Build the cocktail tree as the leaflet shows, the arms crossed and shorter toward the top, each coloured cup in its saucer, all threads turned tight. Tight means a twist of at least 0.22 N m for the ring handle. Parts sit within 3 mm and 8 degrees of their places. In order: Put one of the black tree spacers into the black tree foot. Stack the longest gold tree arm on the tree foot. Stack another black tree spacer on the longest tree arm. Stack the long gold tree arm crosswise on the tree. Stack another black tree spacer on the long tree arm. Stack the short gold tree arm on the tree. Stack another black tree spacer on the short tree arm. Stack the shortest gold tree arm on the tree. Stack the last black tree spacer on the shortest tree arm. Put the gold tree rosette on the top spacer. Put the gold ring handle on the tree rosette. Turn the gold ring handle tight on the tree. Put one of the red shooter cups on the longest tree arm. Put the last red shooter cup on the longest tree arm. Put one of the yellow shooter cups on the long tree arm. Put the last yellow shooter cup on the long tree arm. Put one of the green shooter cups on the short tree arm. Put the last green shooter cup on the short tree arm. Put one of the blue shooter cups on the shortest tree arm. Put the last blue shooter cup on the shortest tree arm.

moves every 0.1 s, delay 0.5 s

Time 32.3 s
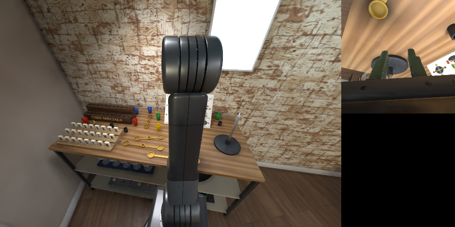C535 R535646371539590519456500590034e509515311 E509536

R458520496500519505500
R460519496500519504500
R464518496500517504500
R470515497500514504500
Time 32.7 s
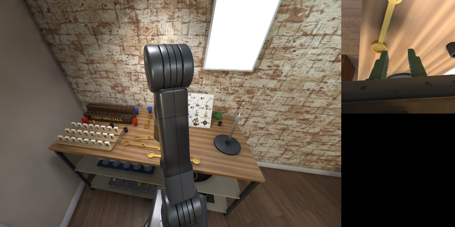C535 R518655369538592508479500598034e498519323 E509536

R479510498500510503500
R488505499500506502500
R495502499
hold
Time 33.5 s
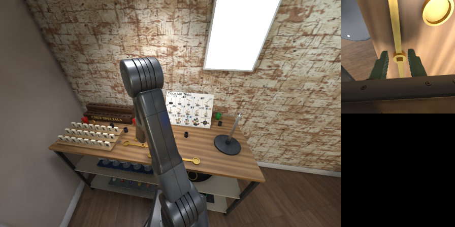C535 R495666367531595495516500599034e483527332 E509536

R503500500
R503500500
hold
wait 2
R501504499500500500490
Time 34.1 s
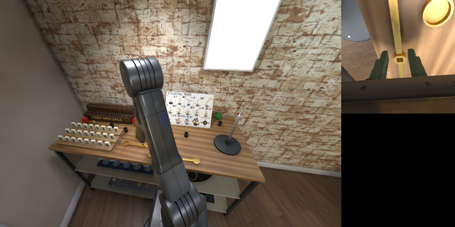C535 R495666367531595495516500599034e483527333 E509536

R501509499
R501515499
R501519499500499500500
R501517499
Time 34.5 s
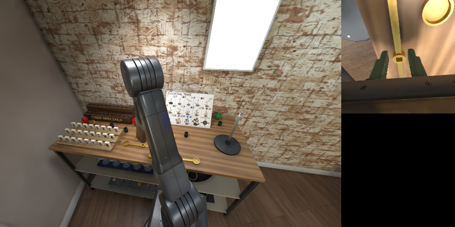C535 R495667367531595495516500599034e483527333 E509536

R501512499
R501506499
hold
hold
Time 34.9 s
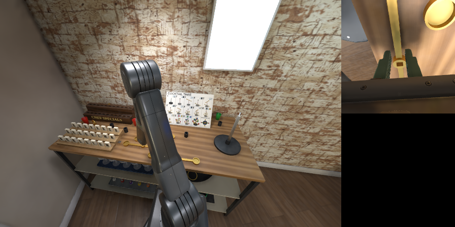C535 R496674367531595495515500599024e480531338 E509536

R501499499500500501476
hold
R501499500500500500500
R500500500
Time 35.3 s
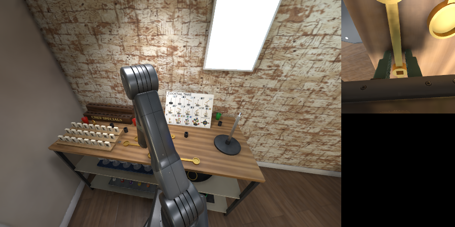C535 R496676367531595495515500599024e478533341 E509536

hold
hold
hold
hold
R501494499
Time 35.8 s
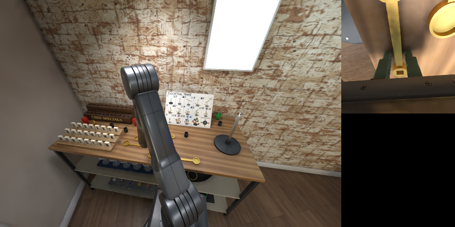C535 R496676367530595495515500599017e478533341 E509536

R503486500
R512477501
R521470503500501500500
R533466506
R541466508500501499500
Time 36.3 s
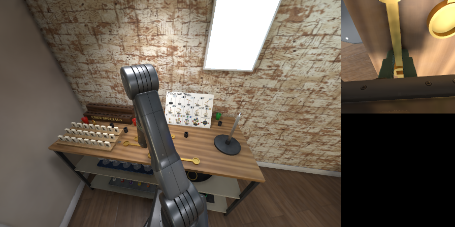C535 R496675367530595495515501599013e479533340 E509536

R545466508500502499500
R545466509
R545466509500501499500
R545467509500501499500
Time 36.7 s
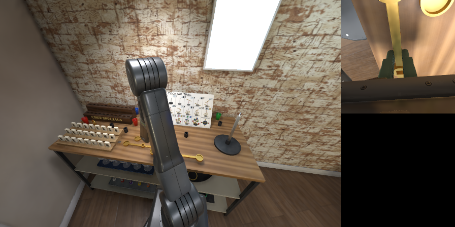C535 R504663369530595495515501599013e489525332 E509536

R545467509
R545466509500502499500
R545466509
R545466509500501499500
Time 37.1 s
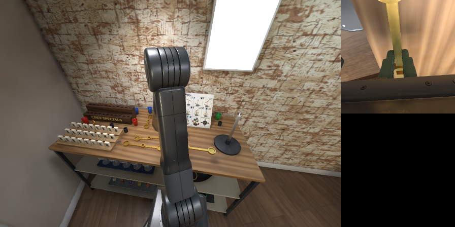C535 R523649373530595494517501598013e503519323 E509536

R545467509500501499500
R546466509
R546466510500501499500
R545466510500502499500
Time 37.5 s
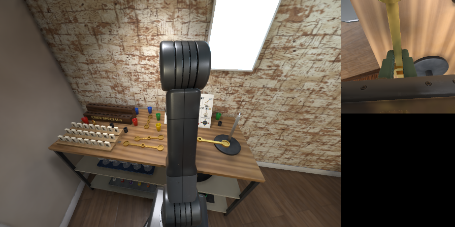C535 R542635377529595494520501598013e511516315 E509536

R544467509
R544467509500501499500
R545466509500501499500
R544467509500502499500
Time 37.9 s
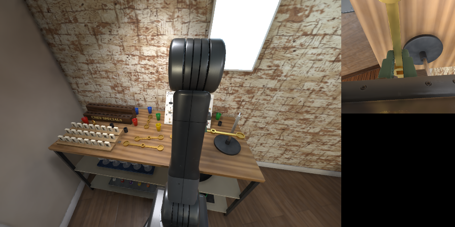C535 R564619381529595493521501598013e516515312 E509536

R540470508
R535473506
R525480504500501499500
R514487502
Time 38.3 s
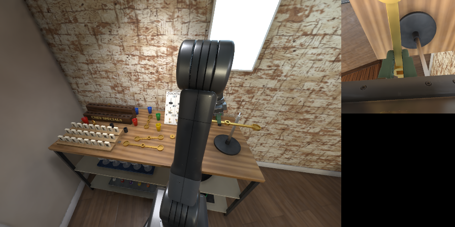C535 R581607384529595493523501597013e521516315 E509536

R505494501
hold
hold
hold
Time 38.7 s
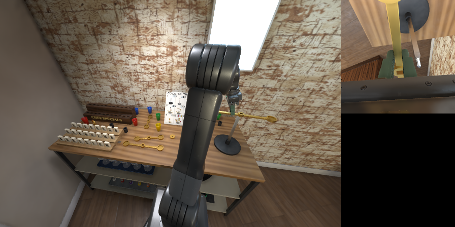C535 R596595388529595492525501597013e527518319 E509536

hold
hold
R498498498
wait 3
R500500505
R502501512
